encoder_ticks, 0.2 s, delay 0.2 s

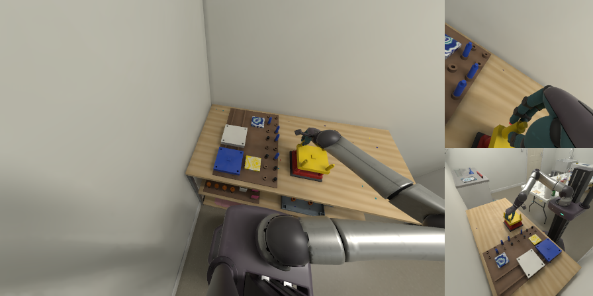R joints 78 76 80 111 64 -47 -121, 561 -167 149, 10 -2 -100, 98 -16 10, 10, tips 15 35 125, 24 59 125, 6 61 126, -10 43 56, -22 42 51. Torso joints 727. Base. Camera 11 166 800, 54 12 -83, 21 -98 0
2930,2909,2959,3306,2772,1513,666,10,15,35,125,24,59,125,6,61,126,-10,43,56,-22,42,51,727,0,0,2048

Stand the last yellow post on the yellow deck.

2928,2915,2950,3305,2758,1517,674,0,15,47,121,23,55,123,6,54,123,-10,43,56,-21,42,51,727,0,0,2048
